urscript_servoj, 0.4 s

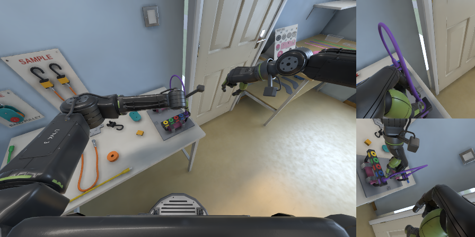R joints 128 58 -130 104 113 -33 -32, 532 -230 1057, 32 -4 -95, 47 87 12, 16, tips 15 25 124, 15 68 126, 7 43 74, -9 40 66, -21 38 59. L joints 79 16 -92 92 37 -72 111, 564 -47 922, 14 -36 -92, -95 -32 -2, 0, tips 15 -35 124, 16 -56 126, 7 -44 65, -10 -41 58, -21 -40 52. Torso joints 421. Base. Head 0 50. Camera 100 -2 1386, 64 0 -77, 0 -100 0
servoj([2.2378, 1.0164, -2.2623, 1.8226, 1.9706, -0.5809, -0.5580]) # right
rq_move(213) # right
set_thumb([0.015, 0.025, 0.124]) # right
set_index([0.015, 0.068, 0.126]) # right
set_middle([0.007, 0.043, 0.074]) # right
set_ring([-0.009, 0.040, 0.066]) # right
set_little([-0.021, 0.038, 0.059]) # right
servoj([1.3834, 0.2722, -1.6026, 1.6049, 0.6433, -1.2609, 1.9452]) # left
rq_move(255) # left
set_thumb([0.015, -0.035, 0.124]) # left
set_index([0.016, -0.056, 0.126]) # left
set_middle([0.007, -0.044, 0.065]) # left
set_ring([-0.010, -0.041, 0.058]) # left
set_little([-0.021, -0.040, 0.052]) # left
set_torso([0.421])
set_base([0.000, 0.000, 0.0000])
set_head([0.0015, 0.8720])

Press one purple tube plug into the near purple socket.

servoj([2.2352, 1.0141, -2.2611, 1.8192, 1.9729, -0.5809, -0.5601]) # right
rq_move(214) # right
set_thumb([0.016, 0.025, 0.124]) # right
set_ring([-0.010, 0.040, 0.065]) # right
set_little([-0.021, 0.039, 0.058]) # right
servoj([1.3685, 0.2769, -1.6086, 1.6029, 0.6282, -1.2509, 1.9485]) # left
set_thumb([0.019, -0.070, 0.107]) # left
set_index([0.023, -0.022, 0.107]) # left
set_middle([0.007, -0.045, 0.063]) # left
set_ring([-0.011, -0.042, 0.057]) # left
set_base([0.000, 0.000, -0.0001])
